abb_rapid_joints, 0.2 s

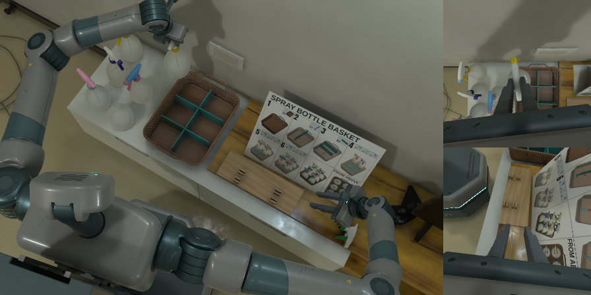R joints 33 88 -68 91 -46 54 -102, 422 -529 117, 13 60 -79, 98 -22 0, 34. L joints 82 20 -67 91 -115 101 59, 712 73 361, 31 -1 -95, -7 -100 -1, 16. Torso joints 396. Base. Camera -51 -335 1687, 33 10 -94, 32 -95 1
T_ROB_R: MoveAbsJ [33.4,87.7,-67.7,90.7,-46.4,53.9,-101.8], vmax, fine, tool0;
T_ROB_R: g_MoveTo 34.2;
T_ROB_L: MoveAbsJ [81.6,20.4,-67.3,91.1,-114.5,101.3,59.5], vmax, fine, tool0;
T_ROB_L: g_MoveTo 15.8;
Set_torso [395.9];
Set_base [0.0,0.0,0.0];

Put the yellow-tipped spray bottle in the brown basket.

T_ROB_R: MoveAbsJ [32.2,88.1,-68.1,78.5,-39.1,62.7,-113.7], vmax, fine, tool0;
T_ROB_L: MoveAbsJ [85.2,17.2,-71.4,87.3,-113.6,102.2,72.8], vmax, fine, tool0;
T_ROB_L: g_MoveTo 0.4;
